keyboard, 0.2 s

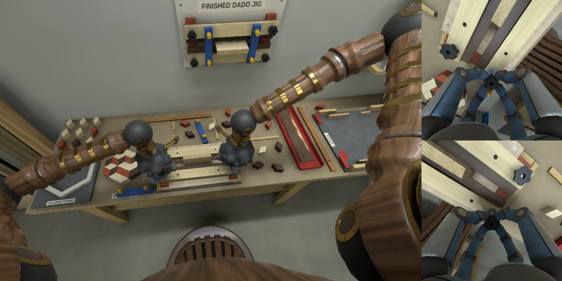R 102 706 346, 0 100 -1, 100 0 -9, 29, tips 0 -24 178, 25 0 178, 0 24 178, -24 -1 178. L -216 707 308, 0 100 0, 100 0 -8, 29, tips 0 23 178, 24 0 178, 0 -25 178, -24 0 178. Base. Camera 784, 0 83 55, 100 0 0

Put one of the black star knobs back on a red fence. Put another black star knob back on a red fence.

R> f10 x15 L> d1 f8 s1 x15
